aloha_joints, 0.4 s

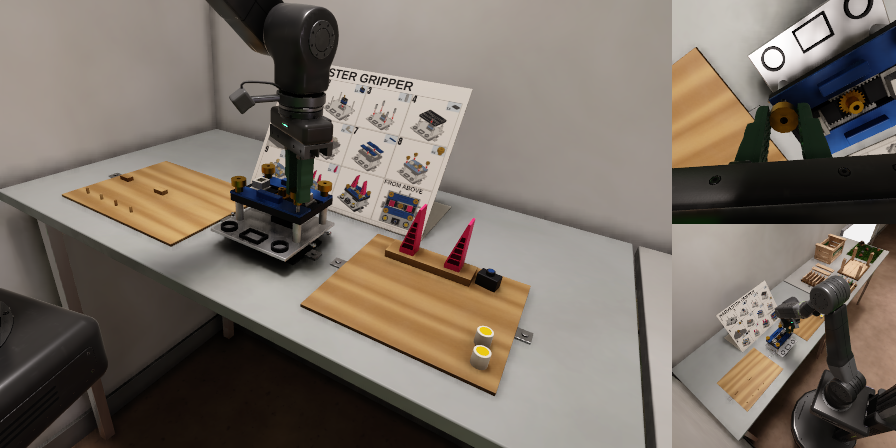R joints 24 37 93 0 50 -165, 457 -248 122, 0 0 -100, 64 77 0, 24. Torso joints 485. Base. Camera -116 -477 399, 85 24 -47, 31 -95 7
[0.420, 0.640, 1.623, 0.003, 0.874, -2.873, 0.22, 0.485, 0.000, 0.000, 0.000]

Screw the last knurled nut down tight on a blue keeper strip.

[0.416, 0.658, 1.626, -0.006, 0.858, -2.863, 0.00, 0.485, 0.000, 0.000, 0.000]
